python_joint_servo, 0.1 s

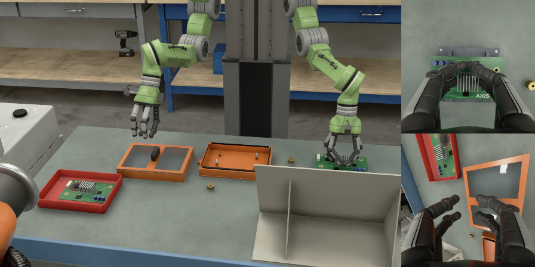R joints 11 -24 55 82 32 -103 -152, 535 -288 137, 46 -10 -88, -88 10 -47, 29, tips 19 -23 147, 18 22 146, -18 22 146, -18 -22 146. L joints 22 -31 72 53 35 -97 97, 472 331 45, 24 0 -97, 0 -100 0, 0, tips 19 4 146, 18 -9 146, -18 -26 147, -18 26 147. Torso joints 815. Base. Camera 1821 212 917, -84 -20 -50, -21 98 -5
right.servo_j([0.192, -0.413, 0.960, 1.428, 0.551, -1.796, -2.653])
right.gripper.move(0.029)
right.move_thumb(0.019, -0.023, 0.147)
right.move_index(0.018, 0.022, 0.146)
right.move_middle(-0.018, 0.022, 0.146)
right.move_ring(-0.018, -0.022, 0.146)
left.servo_j([0.386, -0.549, 1.263, 0.926, 0.614, -1.701, 1.695])
left.gripper.move(0.000)
left.move_thumb(0.019, 0.004, 0.146)
left.move_index(0.018, -0.009, 0.146)
left.move_middle(-0.018, -0.026, 0.147)
left.move_ring(-0.018, 0.026, 0.147)
torso.move(0.815)
base.move(0.000, 0.000, 0.000)

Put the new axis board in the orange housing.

right.move_thumb(0.019, -0.022, 0.147)
right.move_middle(-0.018, 0.022, 0.147)
right.move_ring(-0.018, -0.023, 0.147)
left.servo_j([0.385, -0.562, 1.289, 0.934, 0.625, -1.729, 1.710])
left.move_thumb(0.019, 0.001, 0.145)
left.move_index(0.018, -0.006, 0.145)
left.move_middle(-0.018, -0.022, 0.145)
left.move_ring(-0.018, 0.020, 0.145)
